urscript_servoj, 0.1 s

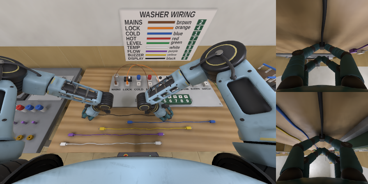R joints 101 6 -135 108 94 -92 96, 344 -189 27, -1 -73 -68, 100 -1 0, 7, tips 19 -11 130, 19 12 131, -19 5 130, -19 -5 130. L joints 100 35 -137 120 72 -97 87, 352 312 28, 1 73 -69, -100 2 0, 8, tips 19 12 130, 19 -12 131, -19 -6 128, -19 5 128. Torso joints 671. Base. Camera 126 1 561, 58 0 -81, -1 -100 0
servoj([1.7683, 0.1032, -2.3573, 1.8768, 1.6472, -1.6003, 1.6718]) # right
rq_move(238) # right
set_thumb([0.019, -0.011, 0.130]) # right
set_index([0.019, 0.012, 0.131]) # right
set_middle([-0.019, 0.005, 0.130]) # right
set_ring([-0.019, -0.005, 0.130]) # right
servoj([1.7480, 0.6112, -2.3972, 2.0870, 1.2501, -1.6892, 1.5106]) # left
rq_move(238) # left
set_thumb([0.019, 0.012, 0.130]) # left
set_index([0.019, -0.012, 0.131]) # left
set_middle([-0.019, -0.006, 0.128]) # left
set_ring([-0.019, 0.005, 0.128]) # left
set_torso([0.671])
set_base([0.000, 0.000, 0.0000])

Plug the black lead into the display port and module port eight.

servoj([1.7664, 0.1050, -2.3572, 1.8721, 1.6516, -1.6014, 1.6723]) # right
rq_move(255) # right
set_thumb([0.019, 0.011, 0.118]) # right
set_index([0.019, -0.022, 0.108]) # right
set_middle([-0.019, -0.027, 0.107]) # right
set_ring([-0.019, 0.026, 0.106]) # right
servoj([1.7473, 0.6105, -2.3973, 2.0856, 1.2503, -1.6887, 1.5099]) # left
rq_move(255) # left
set_thumb([0.019, -0.006, 0.122]) # left
set_index([0.019, 0.017, 0.114]) # left
set_middle([-0.019, 0.014, 0.116]) # left
set_ring([-0.019, -0.015, 0.116]) # left
set_base([0.000, 0.000, 0.0001])
